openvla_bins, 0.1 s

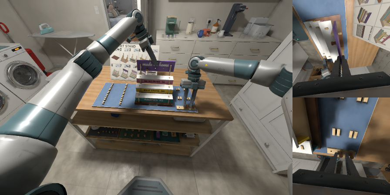R 268 47 659, -3 91 42, 100 6 -6, 32. L 63 -224 667, 47 65 60, 8 -71 70, 6. Base. Head 4 45. Camera 1391, 0 -70 -71

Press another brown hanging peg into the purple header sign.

128 128 128 128 128 128 64 128 128 128 128 128 128 0 128 128 128 128 128
